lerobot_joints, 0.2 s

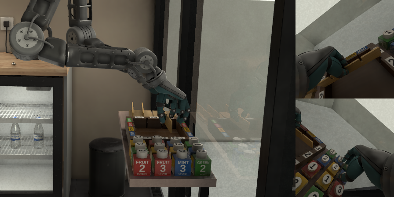R joints -31 22 3 119 22 -50 -3, 358 -303 166, 0 0 -100, 99 17 0, 42, tips 15 18 124, 24 75 125, 6 76 125, -10 40 66. L joints -3 8 -49 90 -31 -58 65, 387 -5 92, 5 -5 -100, -100 -5 -5, 0, tips 15 -39 124, 24 -53 126, 6 -54 125, -10 -42 56. Torso joints 610. Base. Camera 116 -1829 582, 10 97 -22, 99 -10 4
{"right_j1.pos": -31.3, "right_j2.pos": 21.7, "right_j3.pos": 3.4, "right_j4.pos": 118.6, "right_j5.pos": 22.2, "right_j6.pos": -49.6, "right_j7.pos": -3.0, "right_grip.pos": 44, "right_thumb_x.pos": 14.8, "right_thumb_y.pos": 18.0, "right_thumb_z.pos": 124.4, "right_index_x.pos": 23.8, "right_index_y.pos": 75.1, "right_index_z.pos": 125.4, "right_middle_x.pos": 6.4, "right_middle_y.pos": 75.6, "right_middle_z.pos": 125.2, "right_ring_x.pos": -10.0, "right_ring_y.pos": 40.1, "right_ring_z.pos": 66.1, "left_j1.pos": -2.7, "left_j2.pos": 8.5, "left_j3.pos": -49.1, "left_j4.pos": 90.2, "left_j5.pos": -31.0, "left_j6.pos": -58.0, "left_j7.pos": 65.1, "left_grip.pos": 0, "left_thumb_x.pos": 14.6, "left_thumb_y.pos": -38.6, "left_thumb_z.pos": 123.9, "left_index_x.pos": 23.8, "left_index_y.pos": -52.9, "left_index_z.pos": 125.7, "left_middle_x.pos": 6.0, "left_middle_y.pos": -53.9, "left_middle_z.pos": 125.1, "left_ring_x.pos": -10.1, "left_ring_y.pos": -42.5, "left_ring_z.pos": 55.9, "t1.pos": 610.2, "forward.pos": 0.0, "left.pos": 0.0, "turn_left.pos": 0.0}

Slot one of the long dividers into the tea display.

{"right_j1.pos": -31.3, "right_j2.pos": 21.7, "right_j3.pos": 3.4, "right_j4.pos": 118.6, "right_j5.pos": 22.2, "right_j6.pos": -49.6, "right_j7.pos": -3.0, "right_grip.pos": 44, "right_thumb_x.pos": 15.1, "right_thumb_y.pos": 18.6, "right_thumb_z.pos": 124.5, "right_index_x.pos": 23.8, "right_index_y.pos": 75.2, "right_index_z.pos": 125.4, "right_middle_x.pos": 6.0, "right_middle_y.pos": 75.4, "right_middle_z.pos": 125.2, "right_ring_x.pos": -9.9, "right_ring_y.pos": 40.4, "right_ring_z.pos": 66.5, "left_j1.pos": -2.6, "left_j2.pos": 8.4, "left_j3.pos": -49.1, "left_j4.pos": 89.3, "left_j5.pos": -31.2, "left_j6.pos": -57.2, "left_j7.pos": 65.5, "left_grip.pos": 0, "left_thumb_x.pos": 15.9, "left_thumb_y.pos": -49.0, "left_thumb_z.pos": 120.3, "left_index_x.pos": 22.1, "left_index_y.pos": -47.0, "left_index_z.pos": 123.5, "left_middle_x.pos": 5.7, "left_middle_y.pos": -49.7, "left_middle_z.pos": 123.1, "left_ring_x.pos": -10.1, "left_ring_y.pos": -42.5, "left_ring_z.pos": 55.9, "t1.pos": 610.2, "forward.pos": 0.0, "left.pos": 0.1, "turn_left.pos": 0.0}
